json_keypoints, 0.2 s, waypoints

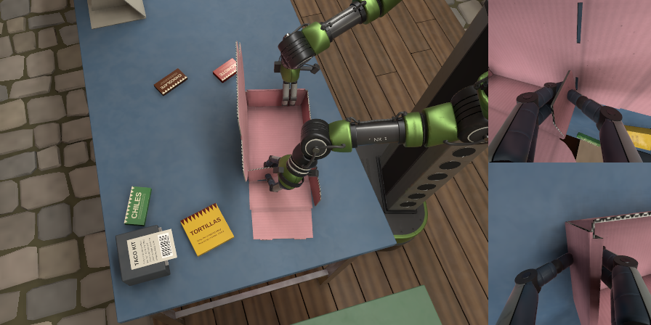R 402 -53 31, 0 24 -97, -3 97 24, 5, tips 0 -2 139, 12 20 144, -12 21 143. L 463 215 42, 41 -30 -86, 8 95 -29, 0, tips 0 4 143, 12 -10 148, -12 -9 146. Base. Camera 531 678 1105, 0 -43 -90, -100 -1 0
{"right": {"points": [402.1, -82.4, 147.5, 402.0, -65.5, 28.0, 401.2, -40.9, 34.2], "thumb": [0.0, -2.0, 139.5], "index": [11.5, 20.1, 143.5], "middle": [-11.5, 21.0, 143.2]}, "left": {"points": [413.6, 251.1, 144.7, 464.1, 224.4, 38.7, 462.4, 205.3, 44.6], "thumb": [0.0, 4.0, 143.3], "index": [11.5, -10.0, 147.5], "middle": [-11.5, -8.9, 145.5]}, "base": [0.0, 0.0, 0.000]}

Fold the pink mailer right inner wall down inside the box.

{"right": {"points": [402.3, -77.6, 137.9, 401.7, -59.7, 18.8, 401.1, -40.3, 23.4], "thumb": [0.0, 6.6, 135.7], "index": [11.5, 11.2, 141.9], "middle": [-11.5, 17.4, 142.9]}, "left": {"points": [415.5, 251.6, 141.3, 464.5, 224.2, 34.8, 462.8, 205.2, 40.8], "thumb": [0.0, -6.3, 139.9], "index": [11.5, 18.8, 128.7], "middle": [-11.5, 9.0, 135.7]}, "base": [-0.4, 0.1, 0.001]}
